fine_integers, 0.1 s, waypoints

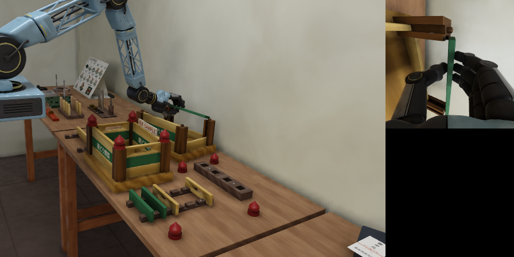R 916 243 186, 92 17 -37, 36 7 93, 7, tips 0 -15 174, 30 16 178, 0 16 178, -30 16 178. Base. Camera -97 -1284 648, 57 77 -30, 82 -57 7
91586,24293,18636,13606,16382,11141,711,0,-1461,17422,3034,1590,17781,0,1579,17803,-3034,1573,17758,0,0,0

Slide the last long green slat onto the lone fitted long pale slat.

91665,24341,21066,13696,16463,11059,0,0,387,16554,3034,217,17221,0,213,17282,-3034,397,17312,-12,0,9
